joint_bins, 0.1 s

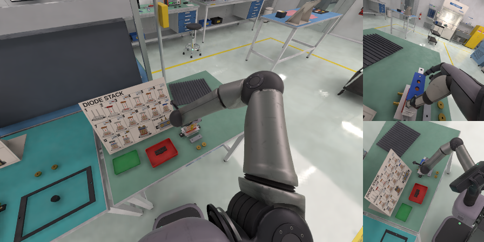R joints 116 31 36 108 66 79 3, 524 -215 127, 48 -4 -88, -6 -100 1, 47, tips 12 -3 105, 12 77 105, 5 38 53, -8 35 47. Torso joints 808. Base. Head -18 52. Camera 123 -25 674, 58 -19 -79, -31 -95 0

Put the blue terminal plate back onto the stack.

127 128 128 127 127 127 128 101 128 128 128 128 128 128 128 128 128 128 128 128 128 128 128 128 128 128
